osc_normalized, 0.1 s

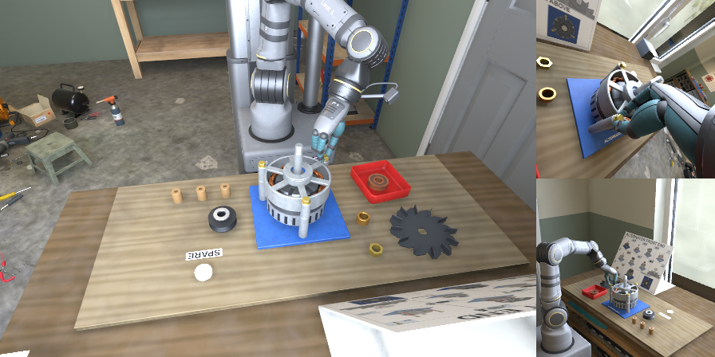R 418 60 128, -2 1 -100, 55 -83 -2, 2, tips 12 29 104, 13 50 105, 6 37 54. Base. Camera 913 -126 527, -74 10 -67, 14 99 -1

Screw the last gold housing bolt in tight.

[-0.002, 0.003, -0.003, -0.005, 0.001, -0.204, 1.00, 0.000, 0.000, 0.000, 0.000, 0.000, 0.000, 0.000, 0.000, 0.000, 0.000, 0.000, 0.000]
